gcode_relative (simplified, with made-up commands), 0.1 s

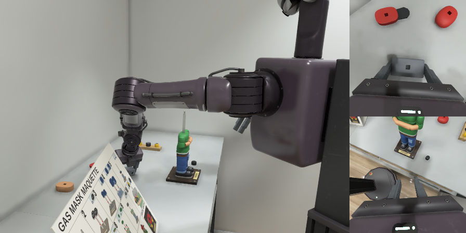R 447 -163 204, 13 48 -87, 97 -26 0, 35. L 652 291 20, 46 -1 -89, -4 -100 0, 82. Base. Camera -435 749 536, 82 -53 -22, -54 -84 3

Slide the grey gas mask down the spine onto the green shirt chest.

T1 G91 G1 X0.4 Y0.0 Z-0.2
T2 G91 G1 X-0.6 Y-1.1 Z13.9 A0.0 B0.0 C0.0 S71.8
